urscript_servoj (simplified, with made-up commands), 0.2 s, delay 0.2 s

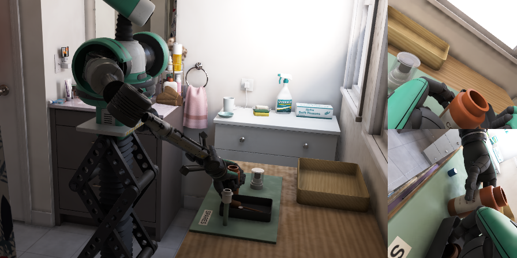R joints 77 53 -115 97 111 -19 -78, 446 -142 879, 34 1 -94, -3 100 0, 15, tips 15 24 125, 15 63 126, 7 45 62, -10 43 56, -22 41 51. L joints -8 12 -32 98 -30 -12 114, 441 -39 914, 40 -86 -33, -91 -42 0, 45, tips 15 -15 124, 24 -74 125, 6 -75 125, -10 -43 56, -22 -42 51. Torso joints 390. Base. Camera 657 -1541 1529, -23 94 -27, 97 25 4
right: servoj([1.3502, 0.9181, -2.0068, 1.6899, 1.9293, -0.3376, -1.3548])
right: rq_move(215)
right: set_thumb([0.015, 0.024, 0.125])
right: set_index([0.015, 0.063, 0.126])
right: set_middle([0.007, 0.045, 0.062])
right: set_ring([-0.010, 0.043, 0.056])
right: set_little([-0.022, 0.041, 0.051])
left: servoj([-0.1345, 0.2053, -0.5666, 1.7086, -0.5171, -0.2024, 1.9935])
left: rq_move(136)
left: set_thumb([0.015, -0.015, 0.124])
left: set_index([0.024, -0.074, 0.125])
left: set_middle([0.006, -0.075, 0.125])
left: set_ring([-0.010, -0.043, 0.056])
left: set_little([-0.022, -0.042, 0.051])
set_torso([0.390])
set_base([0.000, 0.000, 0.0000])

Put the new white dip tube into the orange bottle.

right: servoj([1.4679, 0.9532, -2.0670, 1.7794, 1.8273, -0.3365, -1.1622])
right: rq_move(157)
right: set_thumb([0.015, 0.009, 0.125])
right: set_index([0.015, 0.081, 0.125])
right: set_middle([0.007, 0.044, 0.070])
right: set_ring([-0.010, 0.041, 0.062])
right: set_little([-0.022, 0.040, 0.056])
left: servoj([-0.1353, 0.2025, -0.5647, 1.7049, -0.5207, -0.1988, 1.9922])
left: rq_move(177)
left: set_thumb([0.018, -0.060, 0.109])
left: set_index([0.021, -0.051, 0.118])
left: set_middle([0.005, -0.055, 0.119])
left: set_ring([-0.011, -0.042, 0.056])
left: set_little([-0.021, -0.041, 0.052])
set_base([0.000, 0.000, -0.0001])
